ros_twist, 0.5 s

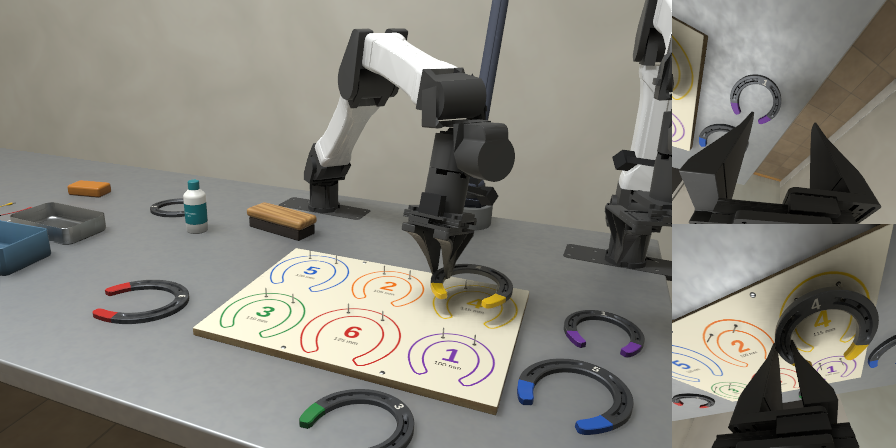R 355 57 41, 26 -4 -97, 12 99 -1, 18. L 295 320 93, 7 2 -100, -35 94 0, 75. Camera 1122 270 404, -83 -42 -35, -46 89 1

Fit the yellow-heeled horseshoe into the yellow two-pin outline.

right_twist: {linear: {x: -0.002, y: 0.010, z: -0.023}, angular: {x: -0.02, y: 0.01, z: 0.00}}
right_gripper: {position: 0.008}
left_twist: {linear: {x: 0.000, y: 0.000, z: 0.000}, angular: {x: 0.00, y: 0.00, z: 0.00}}
left_gripper: {position: 0.075}
